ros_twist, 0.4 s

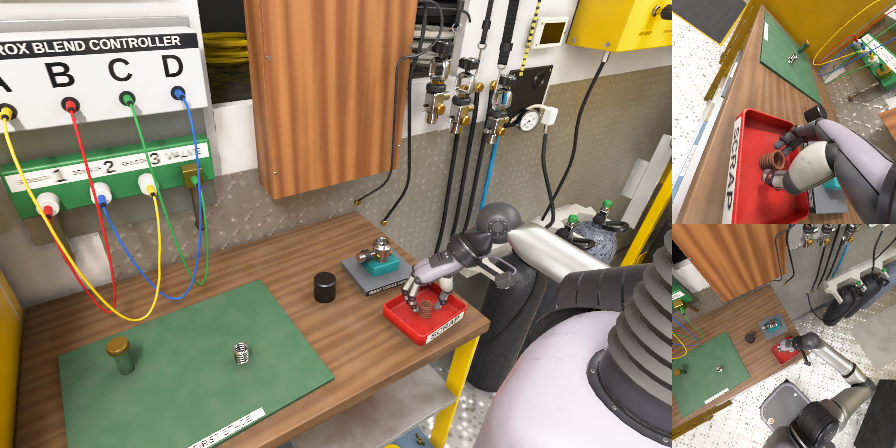R 327 -283 31, -1 0 -100, 76 65 -1, 28, tips 12 18 105, 20 58 106, 5 59 105, -8 36 47. Base. Camera 96 239 553, 56 -63 -54, -74 -67 3

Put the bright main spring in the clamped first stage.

twist: {linear: {x: 0.000, y: 0.000, z: 0.000}, angular: {x: 0.00, y: 0.00, z: 0.00}}
gripper: {position: 0.040}
thumb: {thumb_x: 0.000, thumb_y: 0.000, thumb_z: 0.000}
index: {index_x: 0.000, index_y: 0.000, index_z: 0.000}
middle: {middle_x: 0.000, middle_y: 0.000, middle_z: 0.000}
ring: {ring_x: 0.000, ring_y: -0.002, ring_z: 0.009}
cmd_vel: {linear: {x: 0.000, y: 0.000}, angular: {z: 0.000}}
